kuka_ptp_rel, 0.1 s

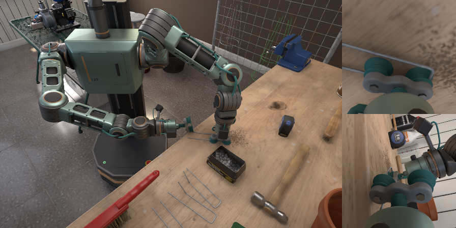R joints 86 -16 75 71 -15 -7 0, 432 391 37, -7 100 2, -2 -2 100, 40. L joints 133 1 -59 103 -53 -26 -21, 481 496 -10, 17 -1 -99, 14 99 1, 40. Torso joints 504. Camera 976 326 614, -72 -2 -69, -2 100 0

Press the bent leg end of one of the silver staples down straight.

R: PTP_REL {A1 -0.26, A2 0.08, A3 -0.03, A4 0.03, A5 -0.41, A6 -0.03, A7 -0.19}
